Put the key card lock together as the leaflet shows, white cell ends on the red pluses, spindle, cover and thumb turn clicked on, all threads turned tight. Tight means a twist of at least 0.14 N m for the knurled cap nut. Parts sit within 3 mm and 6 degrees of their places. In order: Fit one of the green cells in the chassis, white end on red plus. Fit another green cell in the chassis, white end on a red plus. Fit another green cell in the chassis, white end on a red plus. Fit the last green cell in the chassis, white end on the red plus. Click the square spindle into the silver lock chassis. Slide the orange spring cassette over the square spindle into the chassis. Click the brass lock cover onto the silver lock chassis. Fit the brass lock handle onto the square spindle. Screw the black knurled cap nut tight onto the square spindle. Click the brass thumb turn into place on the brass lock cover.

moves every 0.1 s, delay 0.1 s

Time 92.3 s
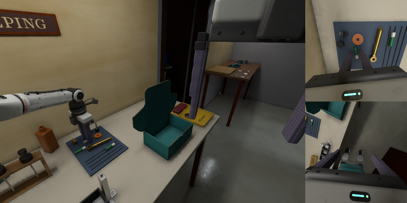C527 R533538296500600500590500457128e577486236 L412631384500600500584500446030e395545313

hold
hold
L501498500
L501487499500501500496
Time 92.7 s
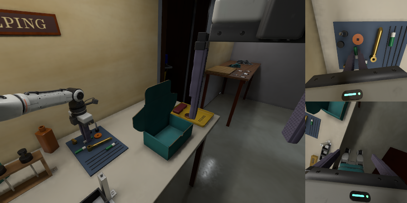C527 R533538296500600500590500457128e577486236 L412631384500600500584500446013e395545313

L502475498500503500500
L505462493500507500500
L508453489500512500500e490484490
L510450485499516500500
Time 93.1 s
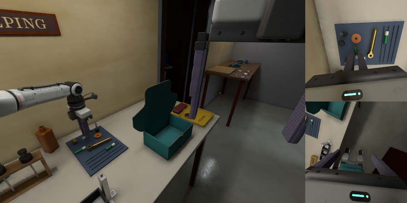C527 R533538296500600500590500457128e577486236 L413621382500600501581500441013e393542310

L512451484499518500500
L511453483499518500500
L511454484499518500500
L511457484499518500500
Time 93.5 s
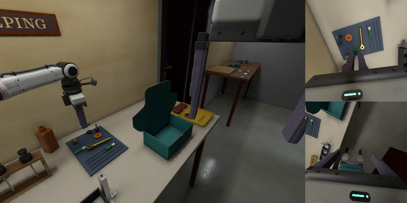C527 R533538296500600500590500457128e577486236 L418599376500600501563500422013e389537306

L511461485499516500500
L508470489500512500500e501489499
L505480493500508500500
L503490496499504500500
